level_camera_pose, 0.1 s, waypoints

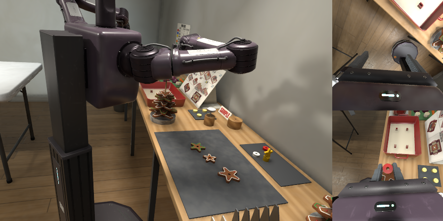R 33 296 1131, -29 70 65, 91 0 42, 29. L -252 301 1361, 0 100 0, 72 0 -69, 110. Base. Camera 555, 4 40 91, 100 -10 0
R508574533471570565591500542029 L437575590500600500572500431110 B500500500

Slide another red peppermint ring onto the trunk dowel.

R509580533471571565591500541024
